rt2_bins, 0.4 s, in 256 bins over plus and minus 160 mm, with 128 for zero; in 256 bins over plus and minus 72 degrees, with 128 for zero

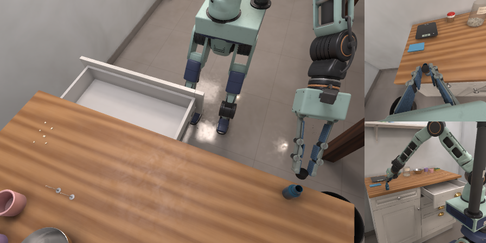R 623 380 1012, 79 14 -60, 18 -98 1, 24. Camera 876 181 1514, -45 -22 -87, -38 92 -4

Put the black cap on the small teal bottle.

0 143 132 118 128 128 128 253
